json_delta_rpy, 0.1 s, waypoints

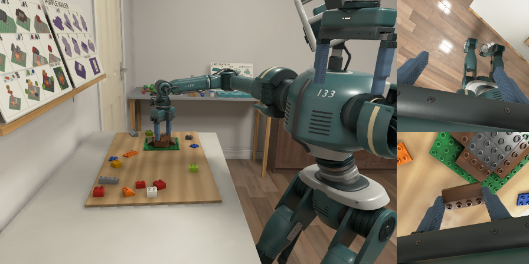R 338 -580 885, 0 0 -100, -88 -47 0, 62. L 325 273 1235, 0 0 -100, 0 -100 0, 110. Base. Camera 826 656 1310, -45 -84 -29, -89 46 3

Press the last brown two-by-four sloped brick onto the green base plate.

{"right": {"position": {"x": -35.0, "y": -109.4, "z": 0.3}, "rotation": {"roll": -0.7, "pitch": 0.1, "yaw": -40.7}, "grip": 0.45}, "left": {"position": {"x": -0.5, "y": -0.4, "z": 1.0}}, "base": {"forward": 0.2, "left": 0.5, "turn_left": 0.0}}
